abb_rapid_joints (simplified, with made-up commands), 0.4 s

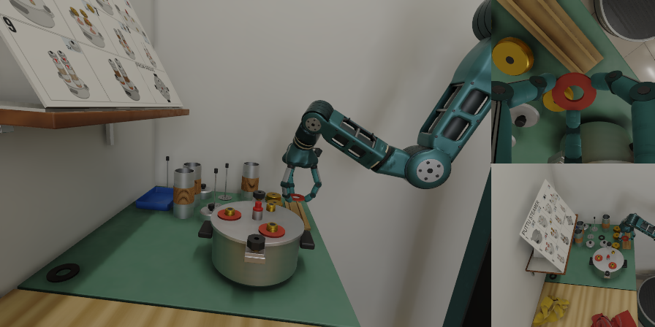R joints 11 11 107 -36 -97 -128, 437 -134 96, -2 -1 -100, -26 96 0, 45, tips 0 -31 152, 27 16 152, -26 15 152. Torso joints 726. Base. Camera 576 568 341, 2 -97 -22, -100 -4 7
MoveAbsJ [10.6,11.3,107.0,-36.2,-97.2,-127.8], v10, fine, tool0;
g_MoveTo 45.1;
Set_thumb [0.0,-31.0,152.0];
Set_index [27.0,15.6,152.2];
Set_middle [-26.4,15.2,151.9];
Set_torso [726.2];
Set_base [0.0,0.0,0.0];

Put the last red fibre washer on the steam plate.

MoveAbsJ [-1.2,16.9,110.8,-33.7,-102.0,-137.6], v300, fine, tool0;
g_MoveTo 30.7;
Set_thumb [0.0,-25.0,150.3];
Set_index [18.2,10.7,149.4];
Set_middle [-18.8,10.5,149.2];
Set_base [-0.1,0.0,0.0];
